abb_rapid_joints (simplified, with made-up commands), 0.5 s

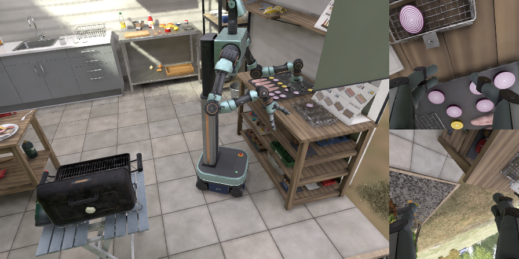R joints -19 33 136 19 -78 -32, 429 -299 961, 57 0 -82, 46 83 32, 126, tips 0 -75 146, 12 74 147, -12 74 147. L joints 21 5 89 3 -106 12, 536 271 888, 6 2 -100, -98 -21 -7, 55, tips 0 37 145, 12 -36 147, -12 -36 147. Torso joints 784. Base. Camera 339 -1704 1870, -27 77 -58, 95 29 -6
T_ROB_R: MoveAbsJ [-19.4,32.8,136.2,18.9,-77.8,-32.3], v10, fine, tool0;
T_ROB_R: g_MoveTo 126.1;
T_ROB_R: Set_thumb [0.0,-74.9,145.6];
T_ROB_R: Set_index [11.5,73.7,146.7];
T_ROB_R: Set_middle [-11.5,73.7,146.7];
T_ROB_L: MoveAbsJ [20.9,4.6,88.8,3.3,-105.9,11.8], v10, fine, tool0;
T_ROB_L: g_MoveTo 55.3;
T_ROB_L: Set_thumb [0.0,36.8,145.1];
T_ROB_L: Set_index [11.5,-35.5,146.6];
T_ROB_L: Set_middle [-11.5,-35.6,146.5];
Set_torso [783.7];
Set_base [0.0,0.0,0.0];

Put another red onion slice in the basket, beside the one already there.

T_ROB_R: MoveAbsJ [-19.3,32.8,136.1,18.9,-77.8,-32.4], v10, fine, tool0;
T_ROB_R: Set_index [11.5,73.6,146.8];
T_ROB_R: Set_middle [-11.5,73.6,146.8];
T_ROB_L: MoveAbsJ [9.4,17.5,103.1,18.6,-111.5,5.1], v200, fine, tool0;
T_ROB_L: Set_thumb [0.0,36.3,145.1];
T_ROB_L: Set_index [11.5,-35.8,146.6];
T_ROB_L: Set_middle [-11.5,-36.0,146.6];
Set_base [0.1,0.0,0.0];
